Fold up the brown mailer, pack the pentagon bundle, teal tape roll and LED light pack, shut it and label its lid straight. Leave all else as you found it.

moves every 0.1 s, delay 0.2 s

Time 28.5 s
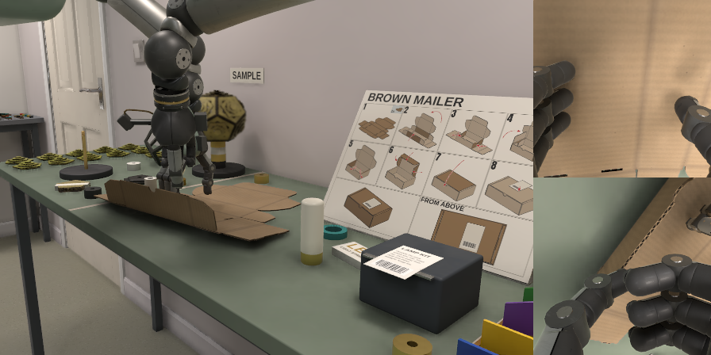C514 R463554464497597525486475596000t500500645i523511609m500511609r477511609e530467416 L456574507500600500565500576082t500553645i523455647m500452647r477449647e407455539

R545483515493467497500 L450500524e447501519
R541484516494467496500 L450503524e444506515
R533487521496466496500e499473515 L450507524e442511510
R519494530499466497500e494478526 L457514523e450513505
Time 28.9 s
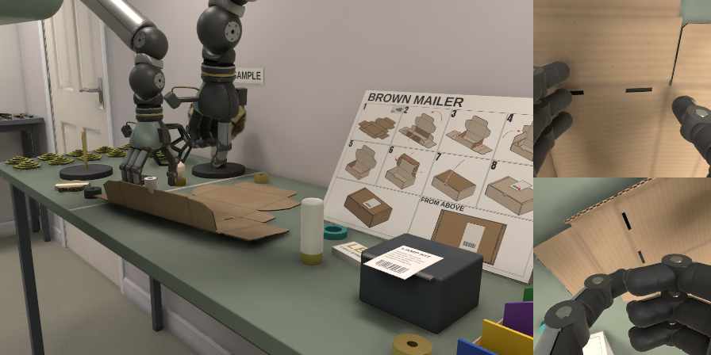C514 R481546469493599512442486580000t500500645i523511609m500511609r477511609e535454409 L434571516500600500565500576080t500550645i523452647m500452647r477451647e386452548

R509500537502467498500e491488529 L468519519
R505503540503467498500 L483520510
R506503540504467498500 L496517502
R507503541504467498500 L501513499
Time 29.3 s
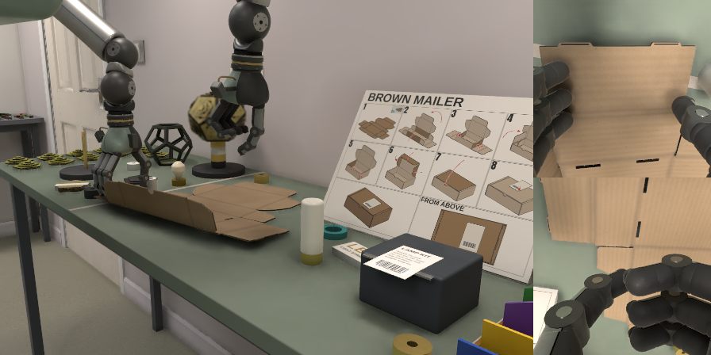C514 R491542481492599507410490543000t500500645i523511609m500511609r477511609e533445418 L415577525500600500565500576080t500550645i523452647m500452647r477452647e365456551

R506503542504466498500 L500512499
R505503543504466498500 L500512498
R505503542504468499500e480494531 Li500502501r500502501
R505502536504472499500 Lm500501501
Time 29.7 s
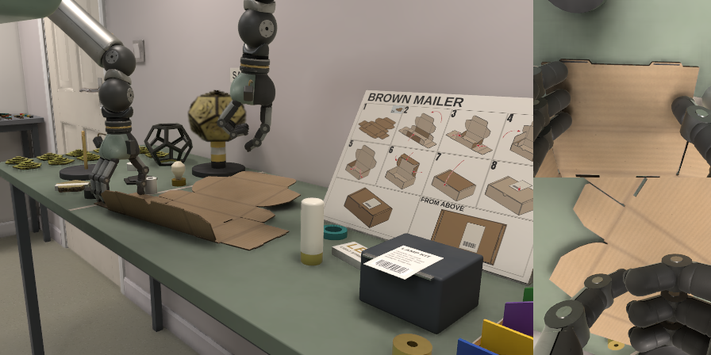C514 R494543500491599508401492493000t500500645i523511609m500511609r477511609e527444431 L414580526499600499565501576081t500550645i523451646m500451646r477451646e365458550

R504501527503479499500
R502500513502489499500 Lr500503501
Li500503501m500502501
hold
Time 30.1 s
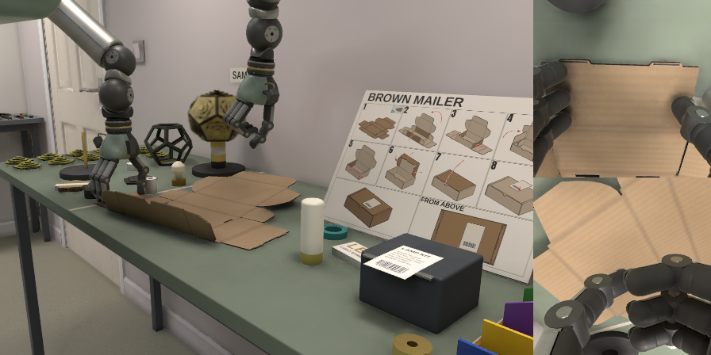C514 R495544515489599509412494454000t500500645i523511609m500511609r477511609e519442443 L414580526499600499565501576081t500550644i523450646m500451646r477450646e365458550

Lt500501501r500504501
Rt500498501i500500502m500500502r500500502 Li500504501
Rt500483506i500506517m500506517r500506517 Li500504502m500502502
Rt500457508i500528535m500528535r500528535 Lm500502502
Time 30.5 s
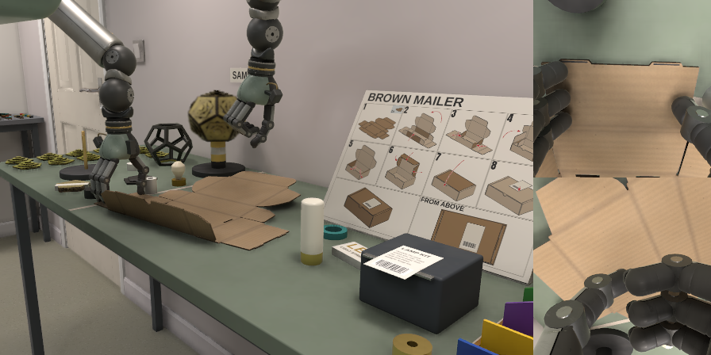C514 R496544516490599510413496451000t500500645i523511609m500511609r477511609e518442443 L414580526499600499565501576081t500550644i523451646m500451646r477451646e365458550

Rt500438502i500552535m500552535r500552535 Lt500500501r500504501
Rt500439496i500555521m500555521r500555521 Lr500504501
Rt500456492m500538505 Lm500502501
hold
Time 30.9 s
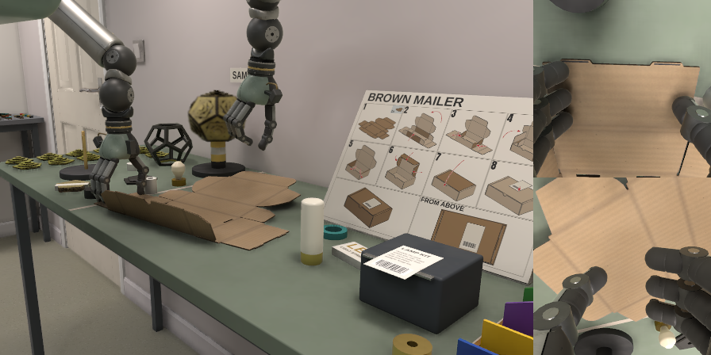C514 R496544516490599510413496451049t500468653i523535642m500535642r477535642e518442443 L414580526498600499565502576080t500550645i523451647m500452647r477451647e365458550

Ri500506499m500505499r500506499 Li500504501
hold
R500500498 L501513498 B500500501
R502500495500501500500 L502513496 B502500504
